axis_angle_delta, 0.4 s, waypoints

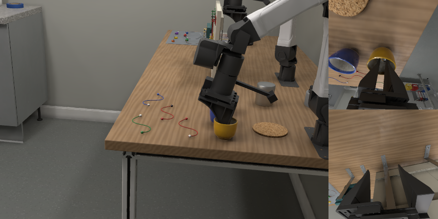R 245 -453 179, 0 4 -100, 2 100 4, 75. L 332 322 35, 22 -5 -97, 14 99 -1, 15. Camera 408 1344 465, 9 -93 -36, -99 -11 4

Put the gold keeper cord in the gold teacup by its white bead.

left position: -0.1 0.0 2.3; rotation: -0.09 1.00 0.00 0.5
